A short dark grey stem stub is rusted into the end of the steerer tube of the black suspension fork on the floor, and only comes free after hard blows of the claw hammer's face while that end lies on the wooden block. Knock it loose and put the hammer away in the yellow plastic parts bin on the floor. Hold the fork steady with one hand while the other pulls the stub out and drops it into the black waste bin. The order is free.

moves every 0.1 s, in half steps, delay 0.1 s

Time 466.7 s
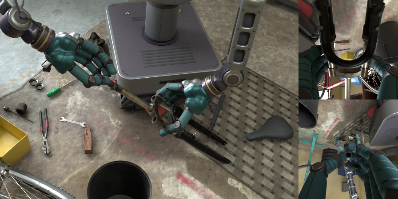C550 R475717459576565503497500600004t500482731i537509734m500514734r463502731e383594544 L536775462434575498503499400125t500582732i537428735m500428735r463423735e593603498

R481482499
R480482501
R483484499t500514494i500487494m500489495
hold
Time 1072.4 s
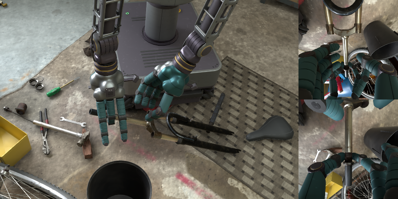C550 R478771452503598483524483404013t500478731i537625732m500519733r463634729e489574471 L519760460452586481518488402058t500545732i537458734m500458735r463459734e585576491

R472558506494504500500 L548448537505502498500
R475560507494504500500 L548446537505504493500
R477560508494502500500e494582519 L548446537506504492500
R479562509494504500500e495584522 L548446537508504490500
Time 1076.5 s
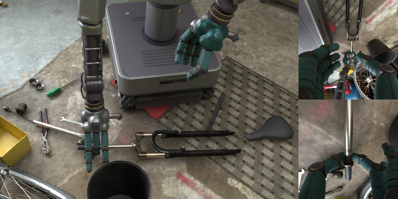C550 R462836455501596471514471405011t500478731i537625732m500517733r463634729e466645508 L556724484472596494513498401058t500545732i537458734m500458735r463459734e592529495

R499488502e502504496
Re503502497
R500496500t500509497m500487495r500504498e503504497
Rt500499500m500499500r500501500e502504496
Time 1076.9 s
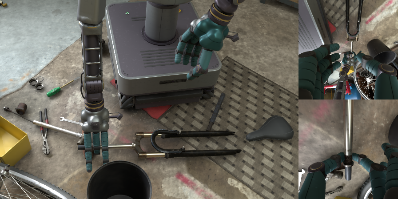C550 R462836455502596471514471405011t500478731i537625732m500517733r463634729e466645508 L556723484472596494513498401058t500545732i537458734m500458735r463459734e591529495

Rm500501500
Rt500500499
hold
Ri500503499m500498499r500504497
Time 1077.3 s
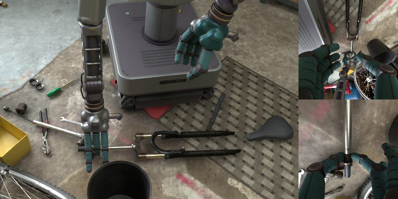C550 R462836455501596471514471405021t500472733i537625732m500521734r463632731e466645507 L556723484472596494513497401058t500545732i537458734m500458735r463459734e592529495

Rt500503498i500507497m500501499r500508495
Rm500502499
Rt500503498
Rt500504498i500502499m500501499
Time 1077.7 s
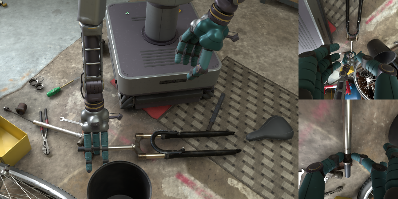C550 R462836455501596471514471405023t500471732i537631730m500523734r463634729e466645507 L556723484472596494513498401058t500545732i537458734m500458735r463459734e592529495

Rt500504498
Rt500505498m500499500
Rt500502499i500533477m500502501r500522484
Rt500503499i500529481m500498500r500527480
Rt500505499i500512492m500495499r500518487
Rt500505499i500490507m500496499r500507495
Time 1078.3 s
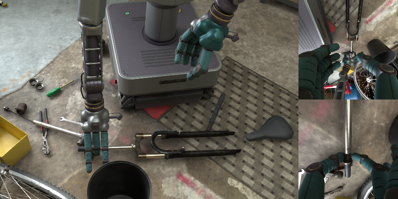C550 R462836455501596471514471405024t500472731i537655714m500523733r463648720e466645507 L556723484472596494513498401058t500545732i537458734m500458735r463459734e592529495

R501494503t500501499i500492506m500500499r500501499
Rt500495500i500507495m500508501r500506495
Rt500491500i500515488m500512501r500509492
Rt500491500i500513489m500512501r500508493
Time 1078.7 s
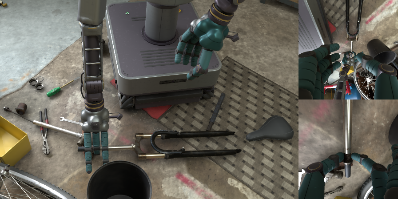C550 R462836455501596471514471405024t500471732i537651717m500523733r463656714e466645507 L556723484472596494513498401058t500545732i537458734m500458735r463459734e592529495

Rm500507501r500504496
Rr500504496
Rt500499500
R502484505t500494500m500506500r500505495
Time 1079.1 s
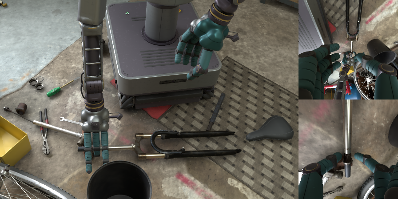C550 R462836455501596471514471405044t500463732i537664707m500535734r463661710e466645507 L556723484472596494513498401058t500545732i537458734m500458735r463459734e592529495

R502464512t500492500m500508500
R496438520500502500500
R488422530501506498500
R473422541503512497500
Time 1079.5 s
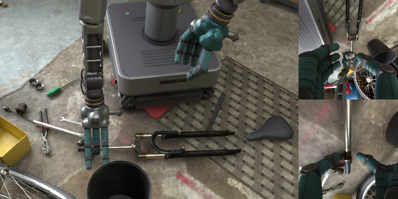C550 R462830457501595470513470406057t500456732i537664706m500541735r463661710e468637499 L556723484472596494513498401058t500545732i537458734m500458735r463459734e592529495

R453436552505518493500
R437448559506526490500
R427454563507530488500
R427454563505530487500
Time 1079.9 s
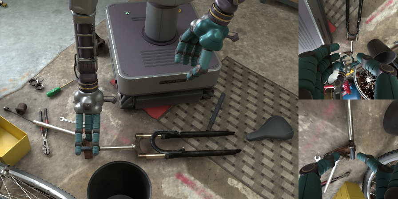C550 R453817467500596471500471404060t500455732i537664706m500543735r463661710e459623491 L556723484472596494513498401058t500545732i537458734m500458735r463459734e592529495

R424454564505530487500
R430458560505530487500
R436462551505526489500
R447468545504522491500
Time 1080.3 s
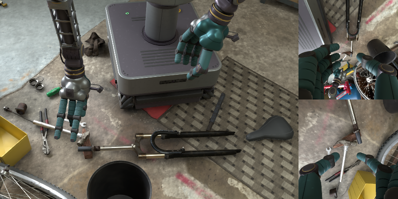C550 R438808479501596473478474406060t500455732i537664706m500543735r463661710e438614495 L556723484472596494513498401058t500545732i537458734m500458735r463459734e592529495

R456472538504518491500
R470480526503512493500
R484488513
R497494503
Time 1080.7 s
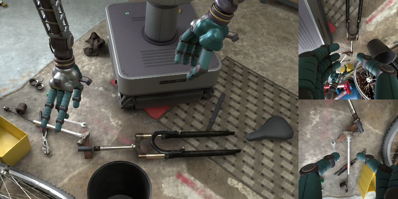C550 R429803487503597475464477409060t500454732i537664706m500543735r463661710e424608501 L556723484472596494513498401058t500545732i537458734m500458735r463459734e592529495

R499496502500500500500
hold
hold
hold
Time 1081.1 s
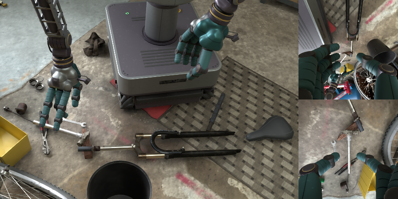C550 R428803488503597475464478410060t500455732i537664706m500543735r463661710e423608502 L556723484472596494513498401058t500545732i537458734m500458735r463459734e592529495

hold
hold
R503498499
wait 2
R500496500
hold
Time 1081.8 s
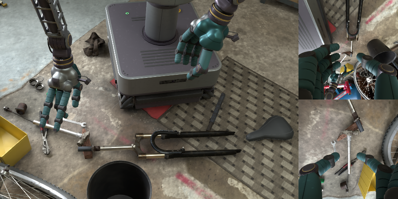C550 R429803487503597475464478409060t500455732i537664706m500543735r463661710e423608502 L556723484472596494513498401058t500545732i537458734m500458735r463459734e592529495

Rm500501500
Rt500489504i500493506m500511503r500499500
Rt500465507i500479516m500534506r500490508
Rt500441504i500471521m500550504r500469519
Rt500440498i500464521m500559498r500464519
Ri500470514m500543494r500471513
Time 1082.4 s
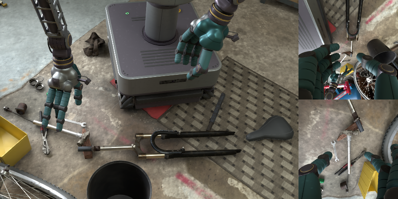C550 R429803487503597475464478409139t500415739i537642723m500582741r463639726e423608502 L556723484472596494513498401058t500545732i537458734m500458735r463459734e592529495

Rt500478495i500482508r500485505
Rt500490497i500492503m500509497
Rt500493498
Rt500493497
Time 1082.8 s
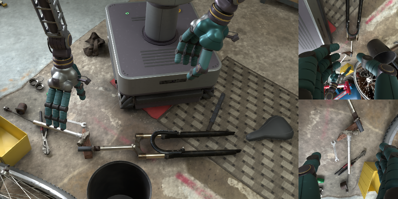C550 R429803487503597475464478409202t500385734i537618734m500615735r463617734e423608502 L556723484472596494513498401058t500545732i537458734m500458735r463459734e592529495

Rt500503498i500496500m500497499r500496500
Rt500511499i500490500m500491500r500490500
Rt500512500i500488500m500489500r500488500
Rt500510500i500489500m500488500r500488500
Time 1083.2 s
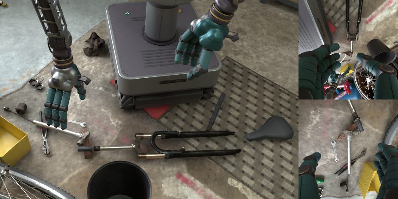C550 R429803487503597475464478409193t500389732i537610735m500610735r463609735e423608502 L556723484472596494513498401058t500545732i537458734m500458735r463459734e592529495

Rt500508500i500489500m500489500r500488500
Rt500506500i500489500m500489500r500488500
Rt500506500i500489500m500489500r500488500
Rt500506500i500489500m500489500r500488500
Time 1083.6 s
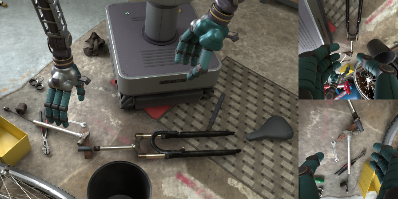C550 R429803487503597475464478409169t500398732i537596735m500595735r463594735e423608502 L556723484472596494513498401058t500545732i537458734m500458735r463459734e592529495

Rt500507500i500489500m500489500r500488500
Rt500508500i500489500m500489500r500488500
Rt500509500i500489500m500489500r500488500
Rt500509499i500489500m500489500r500488500
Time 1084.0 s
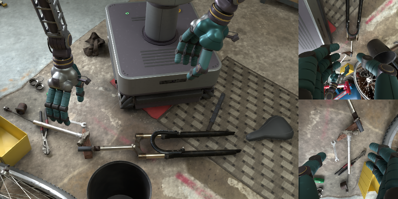C550 R429803487503597475464478409148t500406733i537583735m500582735r463580735e423608502 L556723484472596494513498401058t500545732i537458734m500458735r463459734e592529495

Rt500510499i500489500m500489500r500488500
Rt500510500i500488500m500488500r500488500
Rt500511500i500488500m500488500r500488500
Rt500511500i500488500m500488500r500488500
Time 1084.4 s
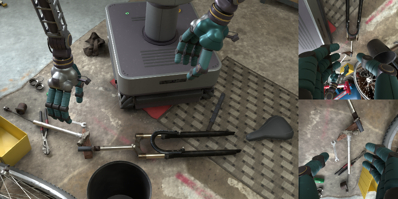C550 R429803487503597475464478409123t500417732i537569735m500568735r463565735e423608502 L556723484472596494513498401058t500545732i537458734m500458735r463459734e592529495

Rt500512500i500488500m500488500r500488500
Rt500511500i500488500m500488500r500488500
Rt500511500i500488500m500488500r500488500
Rt500512500i500488500m500488500r500488500
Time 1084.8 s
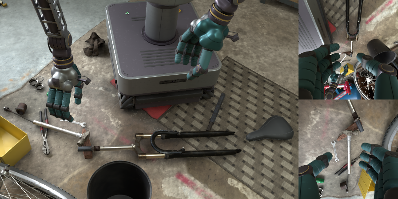C550 R429803487503597475464478409096t500429732i537555735m500554735r463551735e423608502 L556723484472596494513498401058t500545732i537458734m500458735r463459734e592529495

Rt500512500i500488500m500488500r500488500
Rt500512500i500487500m500487500r500488500
Rt500512500i500487500m500487500r500490500
Rt500512500i500494500m500494500r500495500
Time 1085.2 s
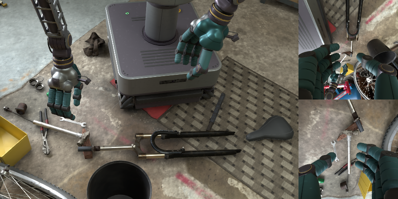C550 R429803487503597475464478409068t500443732i537540735m500539735r463537735e423608502 L556723484472596494513498401058t500545732i537458734m500458735r463459734e592529495

Rt500512500i500494500m500495500r500497500
Rt500512500r500498500
Rt500513500
Rt500501500m500498500
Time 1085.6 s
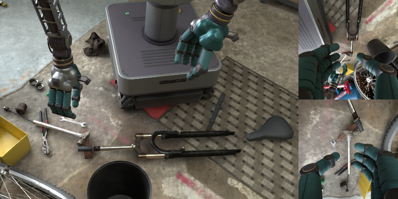C550 R429803487503597475464478409048t500456732i537533735m500533735r463532735e423608502 L556723484472596494513498401058t500545732i537458734m500458735r463459734e592529495

Rt500505498i500496499m500496499r500497499
Rt500503500i500499500m500499500r500501500
Rt500504499i500499499m500499499r500499499
Rt500507498i500498499m500498499r500497499
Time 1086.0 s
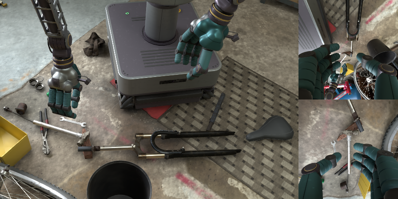C550 R429803487503597475464478409040t500462731i537530734m500530734r463531734e423608502 L556723484472596494513498401058t500545732i537458734m500458735r463459734e592529495

Rt500511497i500495499m500495499r500494499
Rt500499501i500501501m500501501r500502501
Rt500500501i500501500m500501500r500501500
Rt500497502i500504501m500504501r500504501
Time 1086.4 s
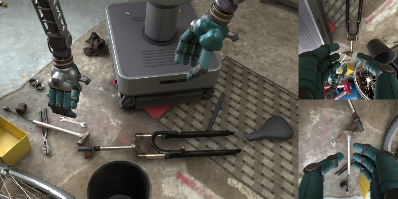C550 R429803487503597475464478409033t500467730i537529734m500529734r463529734e423608502 L556723484472596494513498401058t500545732i537458734m500458735r463459734e592529495

hold
hold
R500520494
R501546487
R503570482
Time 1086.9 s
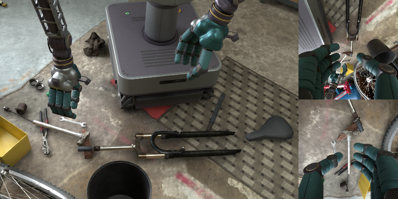C550 R429805487503597475464478409037t500466732i537531735m500531735r463531734e423609502 L556723484472596494513497401058t500545732i537458734m500458735r463459734e592529495

R502576479
R501572481
R502562484
R502546486
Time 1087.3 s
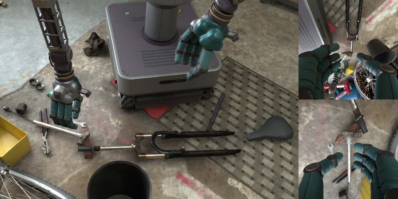C550 R429821483504597476464479409037t500466732i537531735m500531735r463531734e425625511 L556723484472596494513497401058t500545732i537458734m500458735r463459734e592529495

R501534492
R500516494
hold
hold
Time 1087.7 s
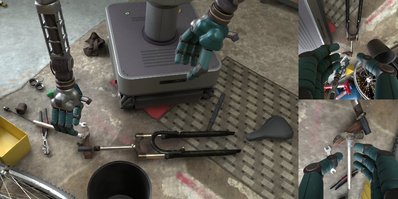C550 R429829481504597476464479409037t500466732i537531735m500531735r463531734e427634517 L556723484472596494513497401058t500545732i537458734m500458735r463459734e592529495

hold
hold
R501508498t500501500i500499500m500499500
R502520494t500504499i500498499m500498499r500498499
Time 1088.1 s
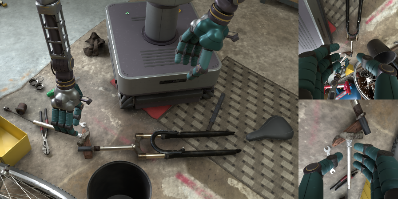C550 R429829480504597475464478409037t500466732i537531735m500531735r463531734e428634517 L556723484472596494513498401058t500545732i537458734m500458735r463459734e592529495

R503526493t500501500i500499500m500499500r500499500
R500524489
R499524491
R501524492
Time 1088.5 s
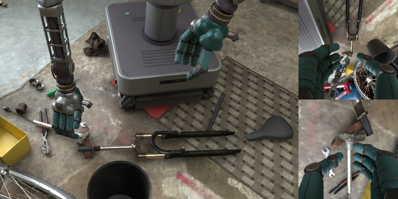C550 R430834479504597476464479409035t500467731i537530734m500530734r463530734e429641522 L556723484472596494513497401058t500545732i537458734m500458735r463459734e592529495

R500520494
R500514496
R499506497
hold
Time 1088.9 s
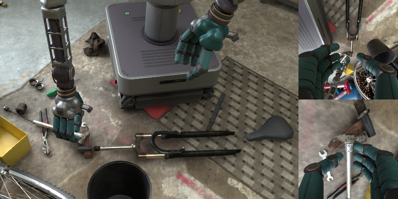C550 R430839478504597476464479409035t500467731i537531735m500530735r463530734e431648530 L556723484472596494513497401058t500545732i537458734m500458735r463459734e592529495

hold
Rt500502500i500497500m500497500r500498500
Rt500504500i500495500m500495500r500496500
Ri500495500m500495500r500496500
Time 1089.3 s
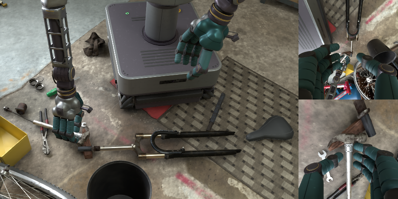C550 R430840477504597475464478409034t500467731i537530735m500530735r463530734e431649531 L556723484472596494513498401058t500545732i537458734m500458735r463459734e592529495

Rt500504500i500495500m500495500r500496500
Rt500504500i500495500m500495500r500496500
Ri500495500m500495500r500496500
Rt500504500i500495500m500495500r500496500
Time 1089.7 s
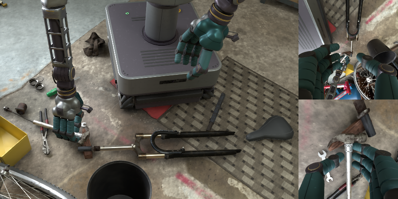C550 R430840477504597475464478409024t500472731i537524735m500524735r463525734e431649531 L556723484472596494513498401058t500545732i537458734m500458735r463459734e592529495

Rt500504501i500499500m500499500r500496501
Rr500496501
Rt500499500r500495500
Rt500503499i500497499m500497499r500498499
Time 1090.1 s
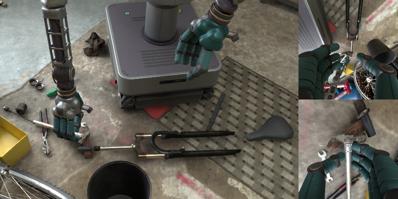C550 R430840477504597475464478409018t500475732i537522735m500522735r463521735e431649531 L556723484472596494513498401058t500545732i537458734m500458735r463459734e592529495

Rt500510496i500493498m500493498r500494497
Rt500518493i500490497m500490497r500492496
Rt500519492i500490496m500490496r500490496
hold
Ri500490497
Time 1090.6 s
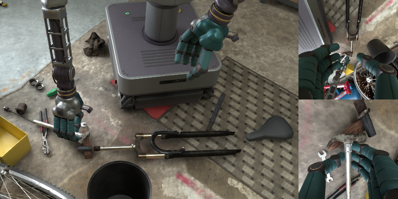C550 R430840477504597475464478409014t500477731i537520734m500519734r463519734e432649531 L556723484472596494513498401058t500545732i537458734m500458735r463459734e592529495

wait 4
R499490502
hold
hold
hold
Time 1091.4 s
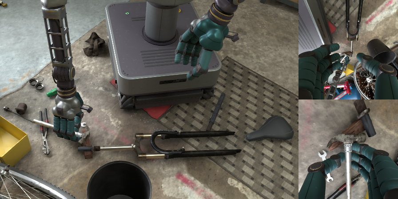C550 R430840478504597475463478410014t500477731i537520735m500519734r463519734e431648531 L556723484472596494513498401058t500545732i537458734m500458735r463459734e592529495

R500488500
R499484502
R499478502
R501474503
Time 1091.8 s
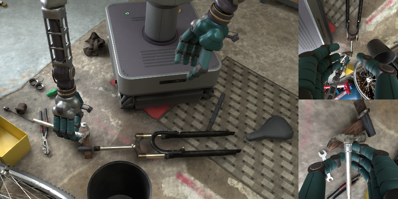C550 R430839478503597475464478410014t500477731i537520735m500519734r463519734e431647529 L556723484472596494513498401058t500545732i537458734m500458735r463459734e592529495

R501468503500500500500
R502458505
R500452504
R500450504
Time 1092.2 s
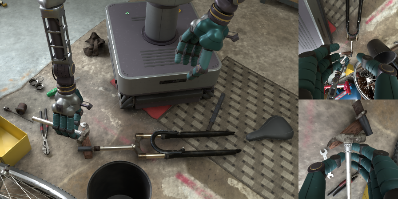C550 R429834478503597474463477410014t500477731i537520735m500519734r463519734e430641522 L556723484472596494513498401058t500545732i537458734m500458735r463459734e592529495

R501456507
R500460504
R503470503
R501478503
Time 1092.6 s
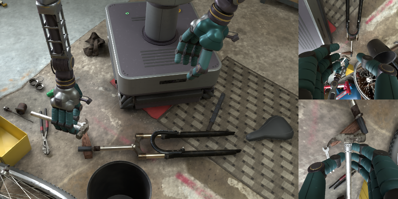C550 R429826479503597474464477410014t500477731i537520735m500519734r463519734e428631514 L556723484472596494513498401058t500545732i537458734m500458735r463459734e592529495

R501486503
hold
Ri500489496m500491497
hold
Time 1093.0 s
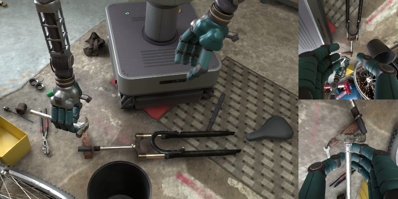C550 R429824479503597475464478410014t500477731i537520735m500519734r463519734e428629512 L556723484472596494513498401058t500545732i537458734m500458735r463459734e592529495

hold
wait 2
R500494500
hold
R502494501
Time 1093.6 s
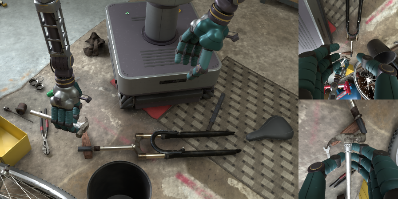C550 R429824479503597475464478410014t500477731i537519735m500519734r463519734e428629512 L556723484472596494513498401058t500545732i537458734m500458735r463459734e592529495

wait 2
Lt500504502i500493502m500496501r500493502
Lt500522506i500472504m500478505r500472504
Lt500545507i500430501m500459505r500430501
Lt500560501i500394476m500438500r500393477
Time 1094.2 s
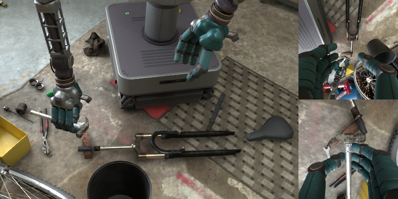C550 R429825479503597475464478410014t500477731i537519735m500519734r463519734e428629512 L556723484472596494513498401081t500555735i537442738m500446738r463443738e592529495

Lt500555495i500410470m500452496r500410470
Li500454478m500464494r500456478
Lt500519495i500483488m500484496r500488490
Lt500505498i500491493r500492494
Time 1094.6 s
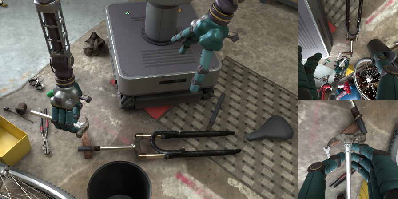C550 R429825479503597475464478410014t500477731i537519735m500519734r463519734e428629512 L556723484472596494513498401197t500613734i537344714m500388736r463350718e593529495

Lt500504499r500490492
L501496503t500500499m500501500r500486488
R504472500501502498500e506484479 L504486502t500488499m500507500
R510448497503506499500e510456454 L506474500502502496500t500488499m500512500
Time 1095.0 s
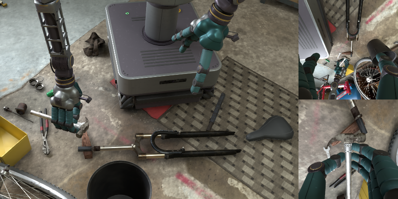C550 R429824479503597475463478410014t500477731i537519735m500519734r463519734e428629512 L556723484472596494513498401202t500616732i537336707m500385735r463343713e592529495

R514424493504508500500e512432438 L509458499500504494500t500490499m500511499
R518418494506508500500e516424435 L510450497501506492500t500494499m500511499
R520414493506508500500e519420438 L510440497502506490500t500494500m500511500
R523414492507510499500 L514434497502506490500t500494500m500513500
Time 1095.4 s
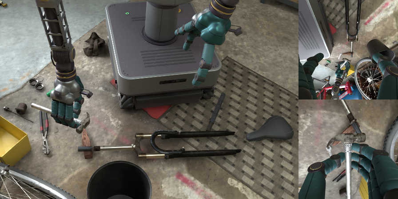C550 R432811478502597476459479411014t500477731i537519735m500519734r463519734e431617501 L558715484476597495510497401175t500603732i537336707m500400734r463340711e593522497

R523414490510512497500 L512430498500506489500t500494500m500513500
R528418490510514497500 L513430499503508488500t500493500m500512500
R532420489510518497500i500489495r500492498 L510430497503508488500t500493500m500513500
R536424491510520497500 L516430498503506488500t500492500m500513500
